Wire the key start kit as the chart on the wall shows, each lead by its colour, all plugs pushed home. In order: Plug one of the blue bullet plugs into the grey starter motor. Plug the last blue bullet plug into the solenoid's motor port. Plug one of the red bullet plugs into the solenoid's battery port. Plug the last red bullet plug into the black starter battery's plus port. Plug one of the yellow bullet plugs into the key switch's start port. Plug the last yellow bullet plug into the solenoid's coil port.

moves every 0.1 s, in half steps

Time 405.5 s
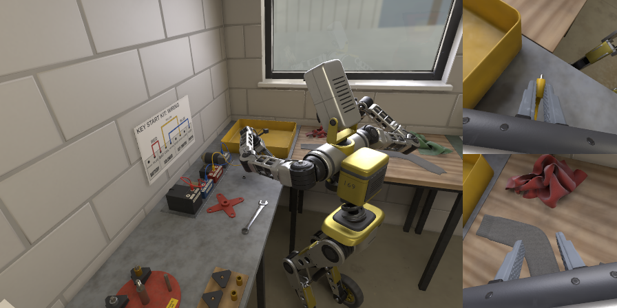C530 R659669613485580558597500525050e709668541 L544697582564577501502500400012e509658509

L480454487506502508500
L464430478510504519500
L452414472514506529500
L444410465519508536500
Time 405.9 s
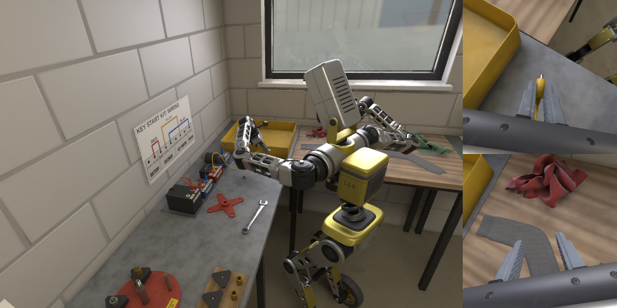C530 R659669613485580558597500525050e709668541 L536681577551586507498509400012e502650504

L437416460518510538500
L430424453518512541500
L424434447518512541500
L420446440515510541500
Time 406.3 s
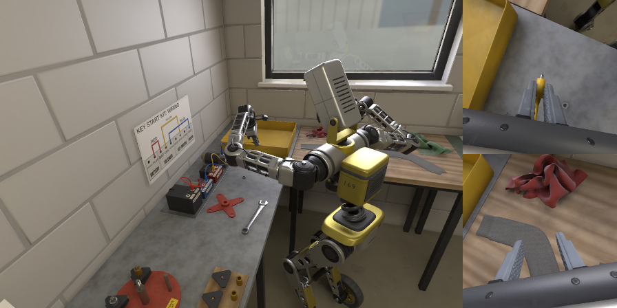C530 R659669613485580557597500525050e709668541 L523667568527595515487520403012e492638493

L414458435513510542500
L410474430513512542500
L408486426513512542500
L408496426511510543500
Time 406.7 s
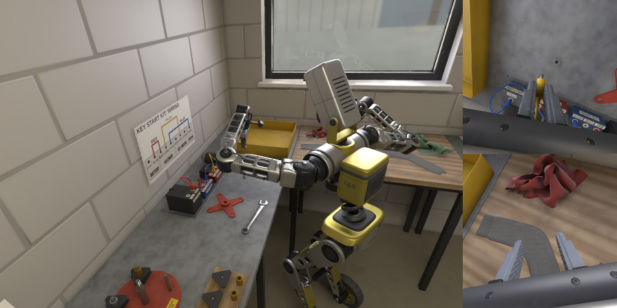C530 R659669613485580557597500525050e709668541 L504661553499597525472524407012e484634475

L410502425509510542500
L412512424509510542500
L414520425509510542500
L419530424507510543500
